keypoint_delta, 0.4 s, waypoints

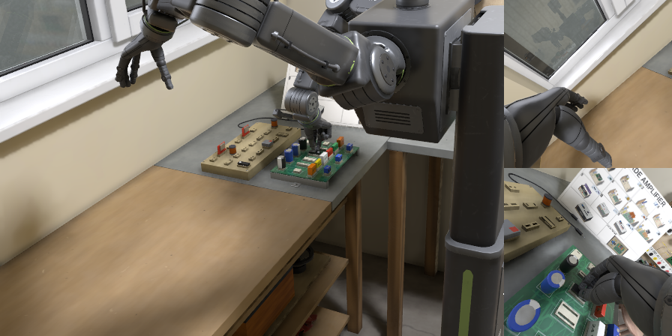R 116 747 1609, 0 100 0, 49 0 87, 0, tips 13 35 105, 20 44 105, 6 43 105, -8 34 55, -18 33 50. L -240 381 1190, 0 100 0, 86 0 -51, 81, tips 13 10 103, 18 -89 104, 3 -90 105, -11 -90 102, -24 -88 86. Base. Camera 796, -4 44 90, 100 9 0

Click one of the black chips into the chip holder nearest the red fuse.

R500517500500500500500500500t501510497i499496499m499495498r500500497l501500498 L500500500500499501500499501 B500499500
